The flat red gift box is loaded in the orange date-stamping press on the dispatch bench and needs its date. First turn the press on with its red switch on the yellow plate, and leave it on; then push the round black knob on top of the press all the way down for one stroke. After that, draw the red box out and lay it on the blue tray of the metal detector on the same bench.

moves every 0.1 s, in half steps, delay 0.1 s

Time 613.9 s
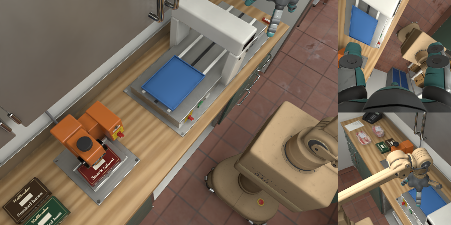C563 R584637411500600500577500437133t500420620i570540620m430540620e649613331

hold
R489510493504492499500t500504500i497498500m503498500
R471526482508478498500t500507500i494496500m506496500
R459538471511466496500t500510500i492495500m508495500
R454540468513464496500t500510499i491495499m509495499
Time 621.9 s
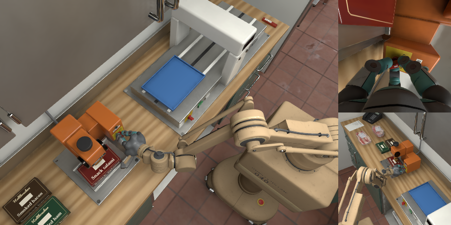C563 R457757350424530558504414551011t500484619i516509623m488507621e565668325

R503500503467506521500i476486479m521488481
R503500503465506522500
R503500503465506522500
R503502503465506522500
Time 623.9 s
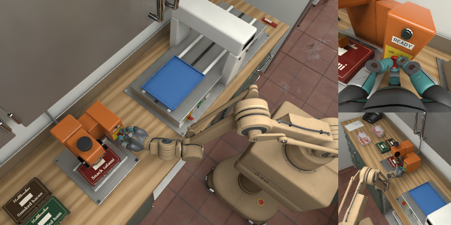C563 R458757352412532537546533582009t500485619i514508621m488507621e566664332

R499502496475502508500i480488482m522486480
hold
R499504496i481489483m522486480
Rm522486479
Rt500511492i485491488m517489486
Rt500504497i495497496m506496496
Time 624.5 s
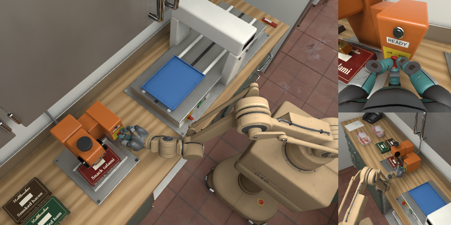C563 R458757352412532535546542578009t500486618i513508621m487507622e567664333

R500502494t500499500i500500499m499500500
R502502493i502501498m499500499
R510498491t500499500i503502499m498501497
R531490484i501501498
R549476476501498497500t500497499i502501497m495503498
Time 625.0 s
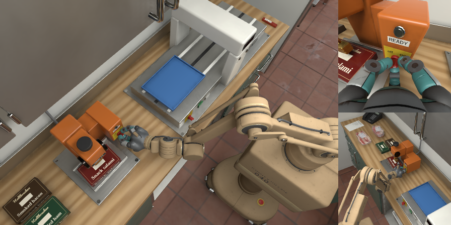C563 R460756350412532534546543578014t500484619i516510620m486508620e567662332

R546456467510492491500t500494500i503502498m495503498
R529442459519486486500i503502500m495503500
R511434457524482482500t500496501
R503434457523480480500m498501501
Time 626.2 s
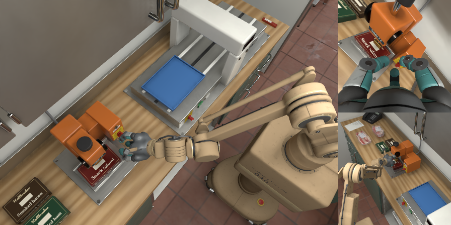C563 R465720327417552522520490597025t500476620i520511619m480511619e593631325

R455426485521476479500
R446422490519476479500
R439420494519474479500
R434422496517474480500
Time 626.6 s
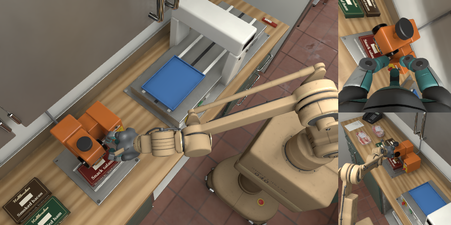C563 R453703324424563516498473596025t500476620i520511619m480511619e594631326

R425432496517474480500
R422450497515478483500
R429490501510486491500
R442524503503494497500
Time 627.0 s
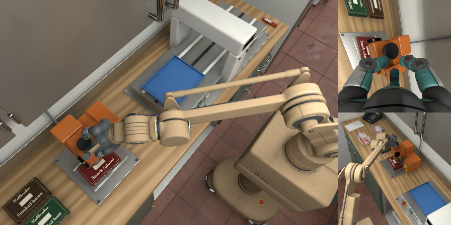C563 R440692323430571512480465592025t500476620i520511619m480511619e583640326

R468526504
R488510502
hold
hold
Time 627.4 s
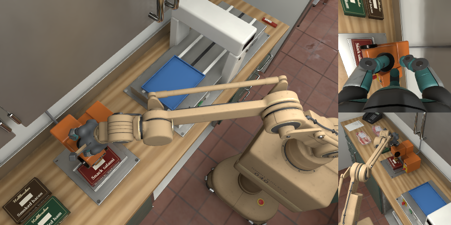C563 R434696324430571511479465591025t500476620i520511619m480511619e579645326

hold
hold
hold
hold
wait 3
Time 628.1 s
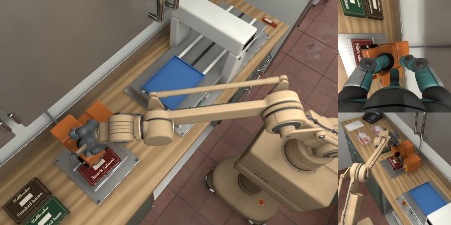C563 R434696324430571511479465591025t500476620i520511619m480511619e579645326

hold
hold
hold
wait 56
R500512500
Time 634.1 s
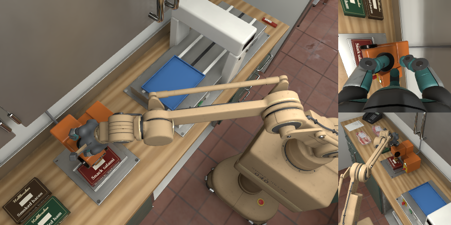C563 R434696324430571511479465591025t500476620i520511619m480511619e579645326

R498526501
R498530501
R499526503
R501526502
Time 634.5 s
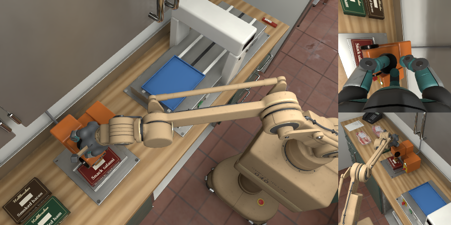C563 R434702324430571511479465591024t500478619i520511619m480511619e578646326

R499526503
R499524503
R499520503m499501501
R499520503t500496502
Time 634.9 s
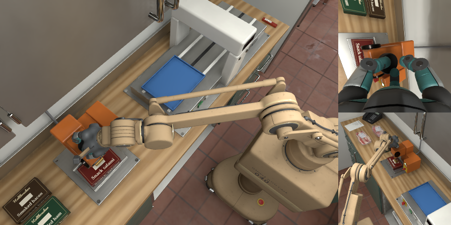C563 R434704324430570511479465591022t500480618i520511619m482510618e578646326

R496522501t500494503m497502502
Rt500493504
Rt500491504m494503503
Rt500490505m493504504
Rt500489505
R494516502t500488506m492505505
R494502502t500487506m491505505
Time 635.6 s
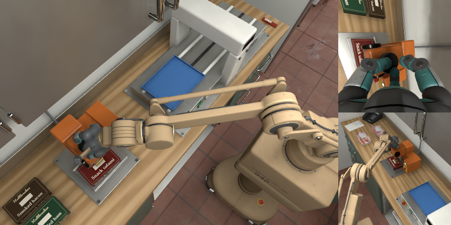C563 R434705324430570511479465591020t500481617i520511619m483510617e578646326

R496482501t500486507m490506505
R496462499t500486506m490506505
R503452497500498500500t500488505
R534466489501488504500m497502501
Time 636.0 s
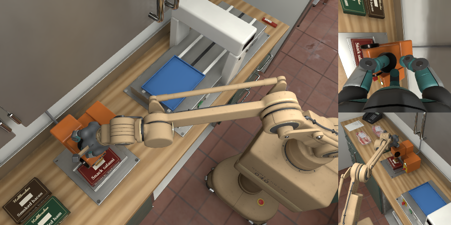C563 R434698324430571511479465591034t500470622i520511619m474515622e579645327

R569486485500476508500t500498501m504498498
R591506482500468513500t500507497m506497497
R588526481500464513500t500509496
R570552482499462511500
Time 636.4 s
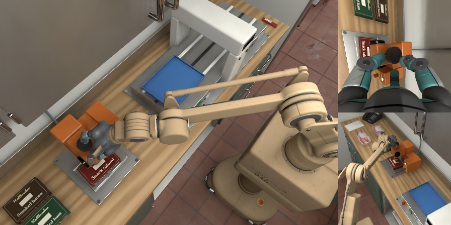C563 R447698321425566499466463586032t500471622i520511619m477513621e593632328

R553570488497462509500t500504498
R530586495497464509500
R511598496497464509500
R496606499495466510500
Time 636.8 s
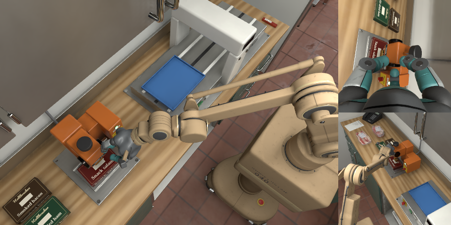C563 R457713319423560479448460576027t500476620i520511619m479512620e591633332

R490608501495466510500
R487608504497468509500
R487604504496470508500
R489590504495474506500
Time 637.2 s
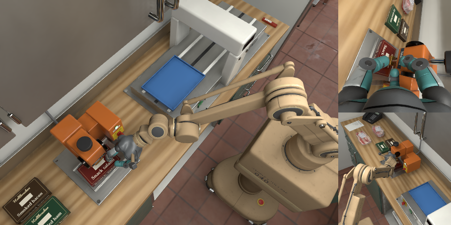C563 R455735319426553459435458563027t500476620i520511619m479512620e577648337

R492570502497478505500
R496538501
R500514500
hold
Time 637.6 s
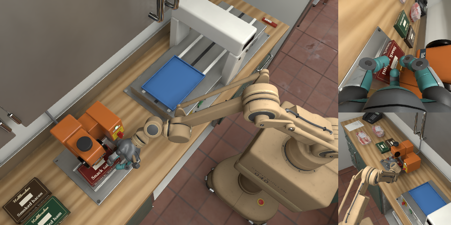C563 R453747319430550450429457556027t500476619i520511619m479512620e571656339

R502498499500500500500
R500498500
Rt500492500i499499500m494503500
Rt500488500i501501500
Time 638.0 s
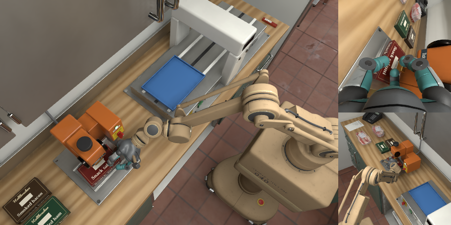C563 R453747319430550450429457556028t500475619i520511620m479512620e571656339

Rt500475506m488507504
Rt500474505m488507504
Rt500473502m488507503
Rt500472497m488507502
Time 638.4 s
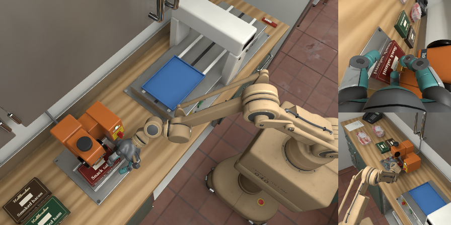C563 R453747319430550450429457556057t500447625i521512619m466519623e571656339

Rt500473494m488507501
Rt500479494m488507501
Rt500485494m488507500
Rm488507499
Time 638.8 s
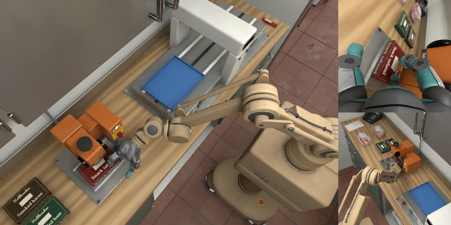C563 R453747319430550450429457556088t500417618i521512619m452528624e571656339

Rm488507498
Rm488507497
Rt500499500m488507496
R498500501m489507496
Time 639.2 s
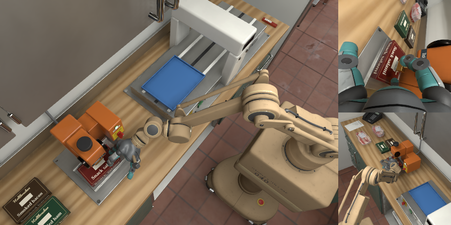C563 R453747319430550450429457556098t500415616i521512619m440535622e571656339

R487508500m491505497
R477516499
R477522499m495503498
R485522498m495503498
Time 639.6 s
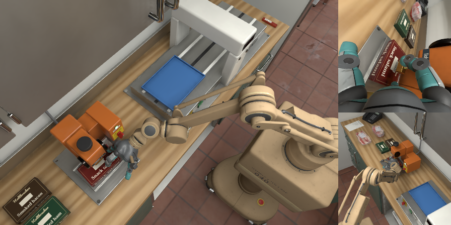C563 R449751319430550450429457556106t500414617i521512619m431540619e569660339

R494518500
R497514499m496502498
Rm496502498
R500508500m493504495
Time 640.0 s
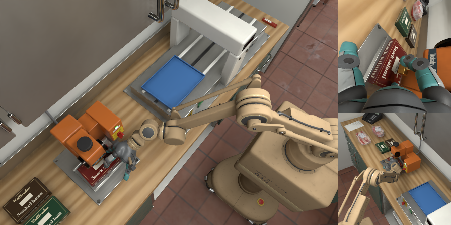C563 R449752319429550450430455555107t500414617i521512619m429541618e568662339

Rm491505493
Rm493504495
R501504502m495503496
R506504500
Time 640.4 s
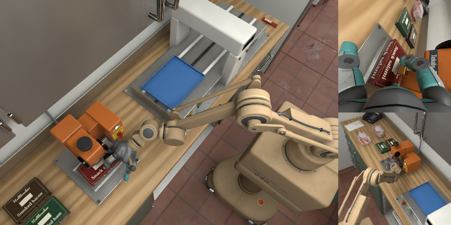C563 R449753318429550450430455555108t500414617i521512619m428542618e567662339

R512504498
R521504493
R529504491m495503496
R534504489m495503496
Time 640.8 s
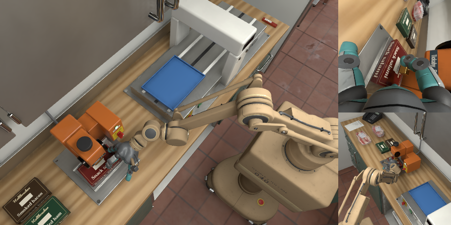C563 R452753318429550450430454554110t500414617i521512619m425543616e569660338

R536504489m497502497
R534502489m501500500
R532498490m504498503
R525498492
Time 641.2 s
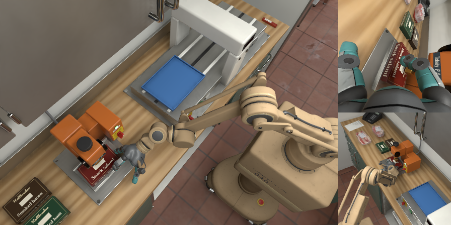C563 R460753315429550450429456556111t500414617i521512619m424544615e571657337

R517500495
R510500497
hold
hold
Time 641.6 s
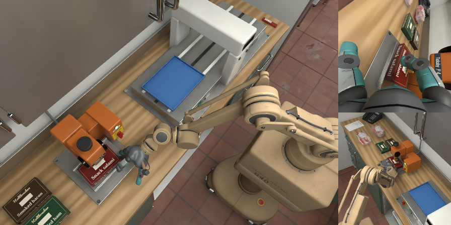C563 R462753315430550450429457556110t500414617i521512619m426543616e571656337

hold
R499500503510490499500
R495500506522478497500
R490504509528472495500
R483506514528472495500
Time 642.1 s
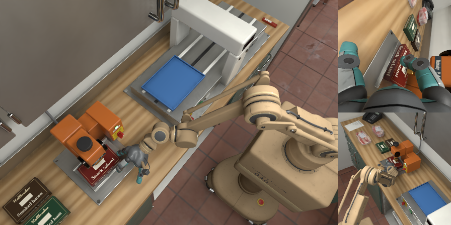C563 R461753315435556448424453544110t500414617i521512619m426543616e571656338

R478510515526474496500
R474514519526474496500
R472516519526472496500
R469514522526474496500
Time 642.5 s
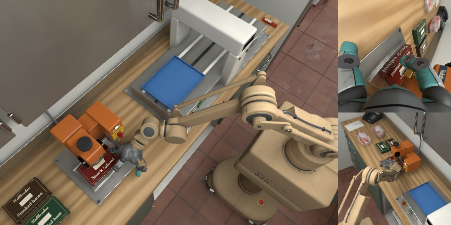C563 R456756319447568449416449519110t500414617i521512619m426543616e569660339

R466508525518484498500
R465504528508492500500
R470502526
R477502520
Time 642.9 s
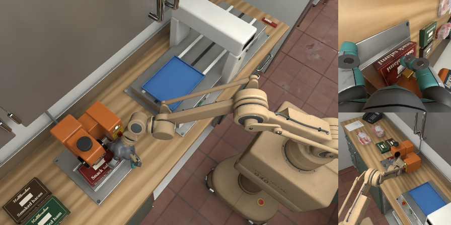C563 R449758324454574451414449504110t500414617i521512619m426543616e566667341

R485506513
R492508507
R494512506
R497512503
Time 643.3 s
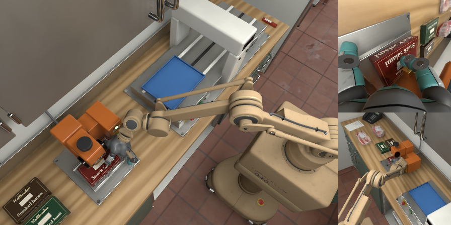C563 R447759326454574451414449504110t500414617i521512619m426543616e564671342

hold
R500502500
hold
hold
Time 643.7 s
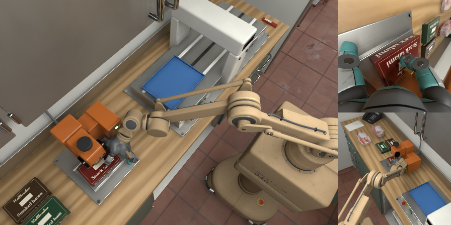C563 R446761327454574451414449504110t500414617i521512619m426543616e564671342

R508500493498504501500
R516500484496508501500
R517496476490518503500
R512492473485528505500
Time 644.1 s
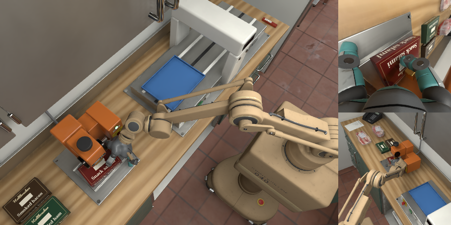C563 R448761324450572452415448511110t500414617i521512619m425543616e565668341

R509492474481534506500m501499501
R507492477478534505500m502499502
R505490477478534505500m503498502
R506490479478536505500m504498503
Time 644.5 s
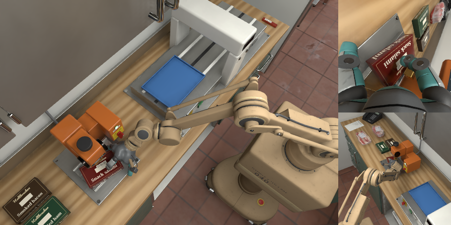C563 R450759319436563456423449538110t500414617i521512619m425543616e567663337

R505490482479536507500m505497503
R505490482481534506500
R505490482480534504500m501499500
R505490482480532504500m498501498
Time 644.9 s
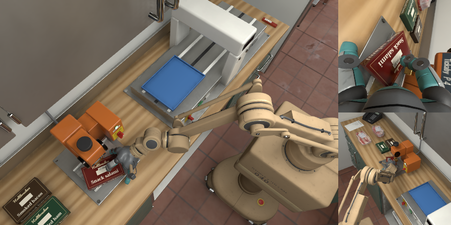C563 R451757316424555466438453563107t500414617i521512619m429541618e568660333

R503492489487520504500m495503496
R501496496494508502500m494504495
Rm494504495
Rm499501499
